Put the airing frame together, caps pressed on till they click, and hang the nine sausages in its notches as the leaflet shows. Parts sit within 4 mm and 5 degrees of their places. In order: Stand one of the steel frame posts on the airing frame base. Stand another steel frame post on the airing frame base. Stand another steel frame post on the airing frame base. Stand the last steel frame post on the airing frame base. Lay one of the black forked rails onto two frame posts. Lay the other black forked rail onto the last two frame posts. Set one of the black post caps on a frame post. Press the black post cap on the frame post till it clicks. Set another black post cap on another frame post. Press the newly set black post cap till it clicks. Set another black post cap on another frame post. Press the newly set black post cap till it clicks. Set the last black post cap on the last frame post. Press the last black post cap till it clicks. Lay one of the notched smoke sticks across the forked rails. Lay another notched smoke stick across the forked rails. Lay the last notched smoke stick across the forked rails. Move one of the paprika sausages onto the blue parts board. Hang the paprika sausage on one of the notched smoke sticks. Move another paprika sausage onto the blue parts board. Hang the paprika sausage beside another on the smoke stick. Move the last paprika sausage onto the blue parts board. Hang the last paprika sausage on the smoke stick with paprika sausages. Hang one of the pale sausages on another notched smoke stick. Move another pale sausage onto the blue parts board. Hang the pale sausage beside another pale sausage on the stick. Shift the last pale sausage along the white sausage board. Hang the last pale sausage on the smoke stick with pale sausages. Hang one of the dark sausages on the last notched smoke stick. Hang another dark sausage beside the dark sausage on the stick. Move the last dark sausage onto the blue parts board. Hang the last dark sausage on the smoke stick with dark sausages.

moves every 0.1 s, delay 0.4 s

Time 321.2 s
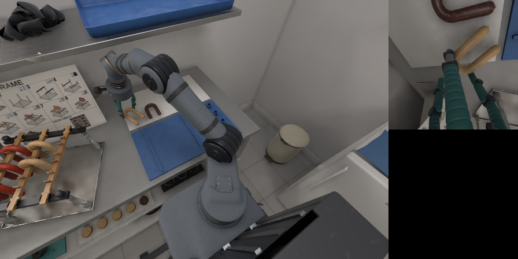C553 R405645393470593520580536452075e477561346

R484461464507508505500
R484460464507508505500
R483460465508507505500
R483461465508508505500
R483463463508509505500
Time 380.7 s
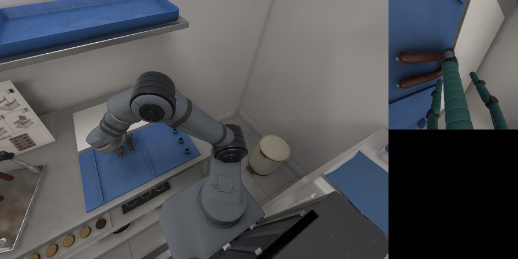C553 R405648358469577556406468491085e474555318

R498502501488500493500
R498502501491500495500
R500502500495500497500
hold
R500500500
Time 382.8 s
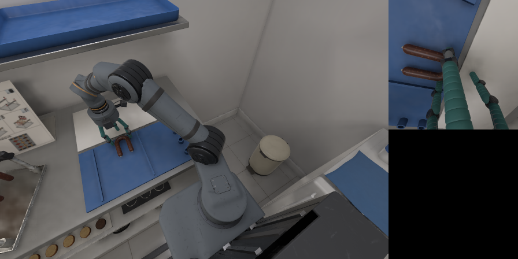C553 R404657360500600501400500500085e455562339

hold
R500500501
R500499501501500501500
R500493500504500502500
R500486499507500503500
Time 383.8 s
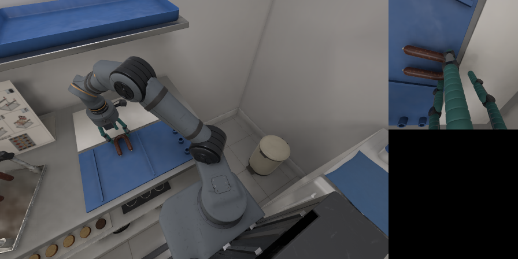C553 R404652360493599512400493500075e461556334

R493465469517505506500
R491461463517507506500e501495466
R490461462517507506500
R490461463517506505500
R490461462517506505500
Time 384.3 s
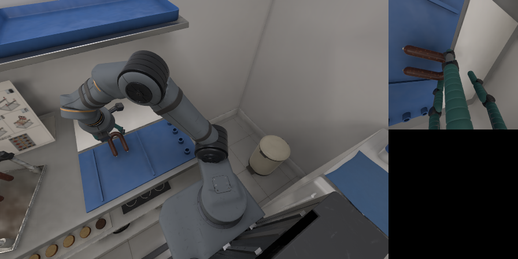C553 R402636351479588543403477500075e471547319

R490461461517507506500
R490460461517507506500
R491460462518506506500
R491460461518506506500
R491461461518507506500
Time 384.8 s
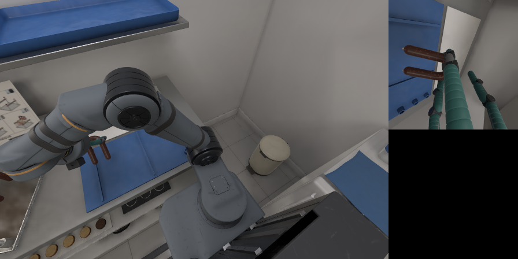C553 R397614330476568570406466502075e466546300

R492462461518507506500
R494469467515506505500
R496477475511504504500
R498489488507503502500
R500497496
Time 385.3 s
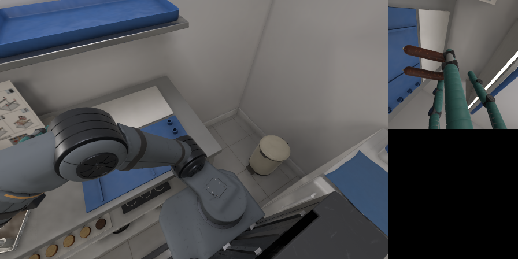C553 R392592309479540589411455499075e453549278

hold
hold
hold
hold
R500501501
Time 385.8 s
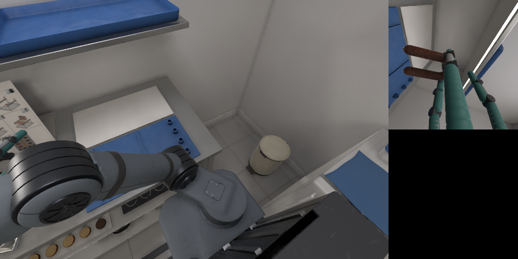C553 R391586302481529594413451498075e449551269

hold
R500500501
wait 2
B500501500
B500507500
B500517500
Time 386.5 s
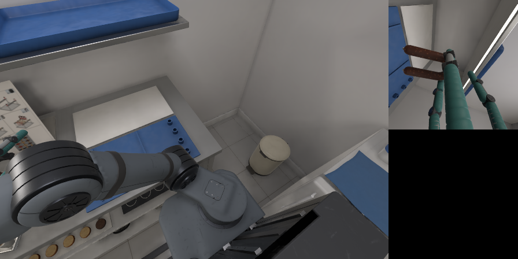C553 R391586303482529594413452498075e449551270

B501528500
B501539500
B500548500
B500555500
B501560500
B501563500
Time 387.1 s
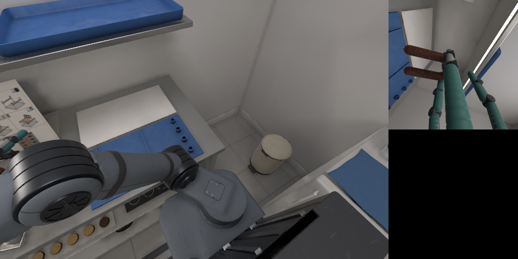C553 R391586303481529594413451498075e446551268

B500564500
B501562500
B501558500
B500553500
B500545500
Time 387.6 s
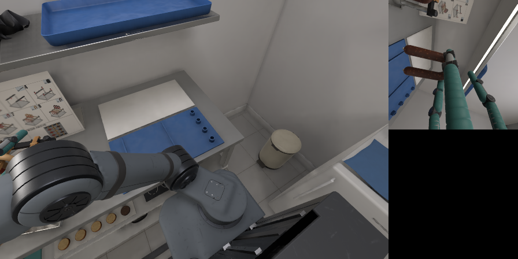C553 R391586303482529594413452498075e445551268

B500535500
B500525500
B501514500
R502499501500499500500
hold
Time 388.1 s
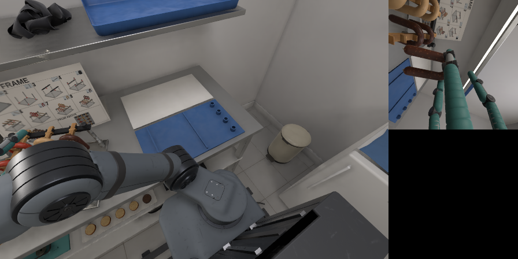C553 R391586303482529594412452498075e448551269

hold
hold
hold
hold
hold
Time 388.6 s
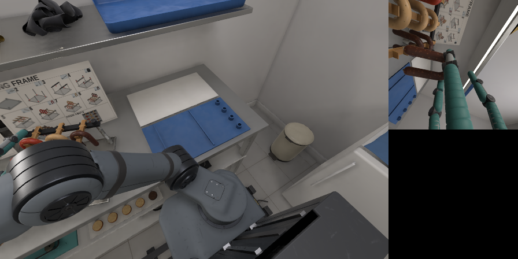C553 R391586303481529594412452497075e449551270

R501504500
R501510501499500500500
R501521501
R501530501498500500500
R501537499
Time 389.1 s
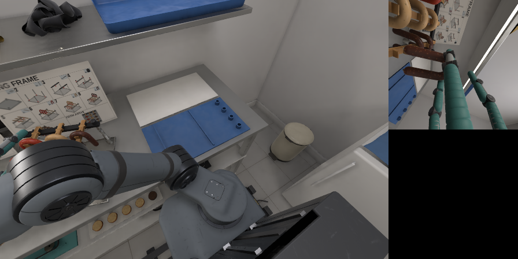C553 R391586303481529594412452497075e449551270

R501539499
R501531499499500499500
R500520500
R500509500
R500502500
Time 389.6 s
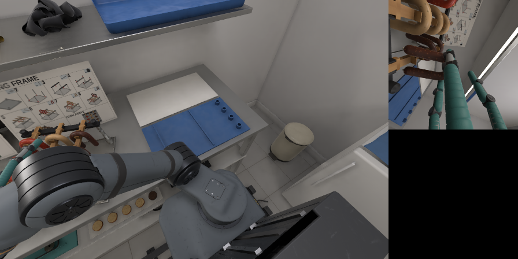C553 R392602303481530594413452498075e446558268

hold
hold
hold
hold
R501500500
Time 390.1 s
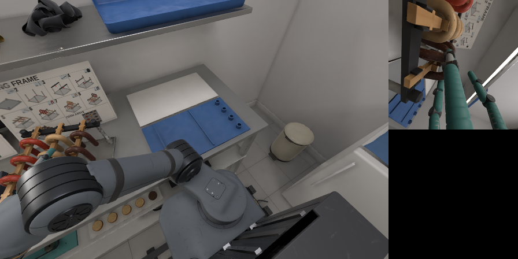C553 R392609303482531593412452499075e445560268

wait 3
R500501499500500501500
R501503499
R501506499500501502500
R501508500
R500509500499501502500
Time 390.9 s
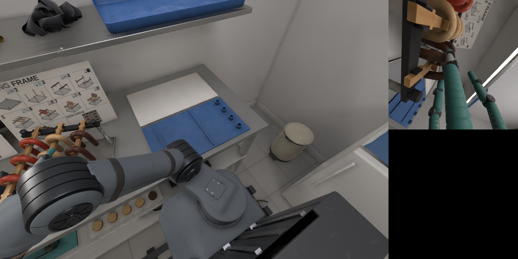C553 R392609303482531593412452499075e445560268

R500509501
R500507502
R500504502
hold
R500501500
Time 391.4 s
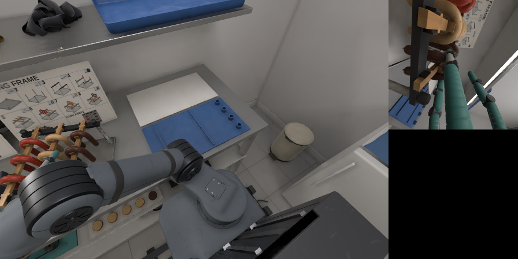C553 R392613302482531593414449500075e445562267

hold
hold
R499501500
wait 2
R499501500501499501510
R499501500501499501508
R500501500
R500501499
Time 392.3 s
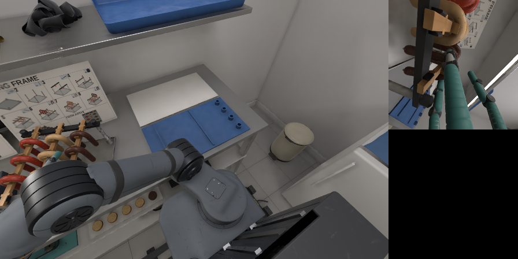C553 R392615303482532593414450500074e444563268

R501497496501501501500
R504492493
R513483492
R523476494
R534472501e527478511
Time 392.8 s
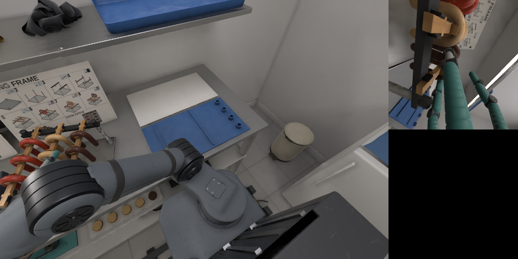C553 R392614303481531593414450499082e444562268

R542472508e532476517
R546472512e533475520
R544473511e531476520
R535479508e523483515
R524486505
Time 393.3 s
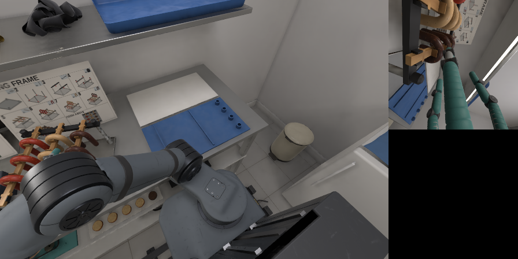C553 R404603301480531593414449499083e457552271

R512493503
hold
hold
hold
R497495495500501500540
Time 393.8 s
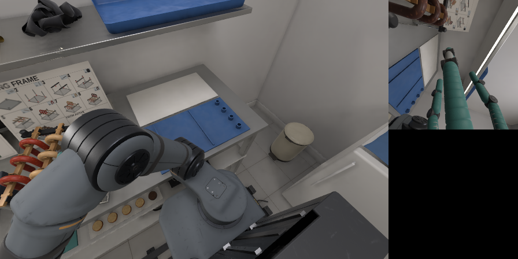C553 R423592305480531593414449499083e469543279

R493487487500500500540
R487479478500500500540
R485475474500500500540
R487479477
R491485484
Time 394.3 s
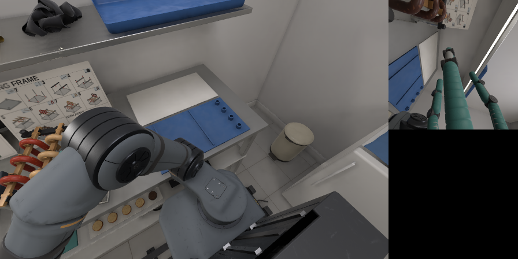C553 R422590303482531593414449500085e467543277

R496491493
R499497498
hold
hold
hold
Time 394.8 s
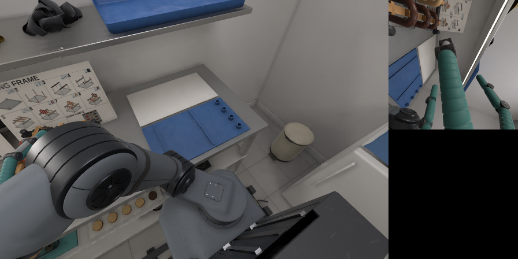C553 R416580293482532593414449501122e464541270

hold
hold
hold
hold
hold
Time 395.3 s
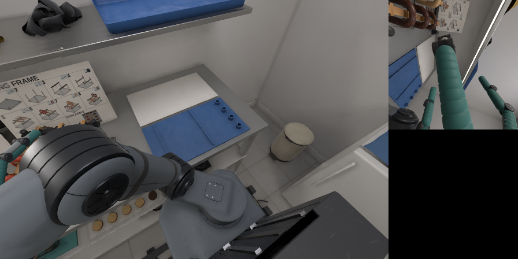C553 R416579292482531593414449500128e463541269

hold
hold
hold
hold
hold
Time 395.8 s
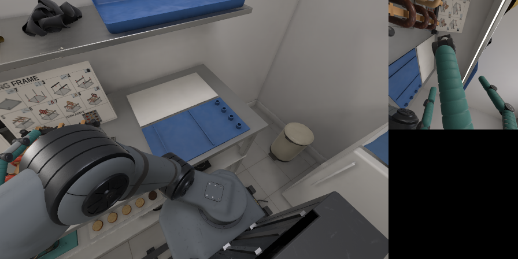C553 R416579292481531593414449500128e463541269

done
